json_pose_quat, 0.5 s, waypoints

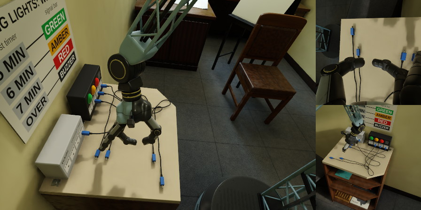R 701 28 75, -26 30 -92, 95 21 -21, 18, tips 0 -22 158, 30 125 157, 0 20 160, -30 125 157. Camera 625 364 628, 7 -70 -71, -97 -21 11
{"arm": {"position": [0.701, 0.028, 0.075], "rotation": [0.200, -0.626, -0.753, -0.030], "gripper": 0.018, "thumb": [0.000, -0.022, 0.158], "index": [0.030, 0.125, 0.157], "middle": [0.000, 0.020, 0.160], "ring": [-0.030, 0.125, 0.157]}}

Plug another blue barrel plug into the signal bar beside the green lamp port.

{"arm": {"position": [0.702, 0.030, 0.072], "rotation": [0.200, -0.614, -0.763, -0.022], "ring": [-0.030, 0.124, 0.157]}}
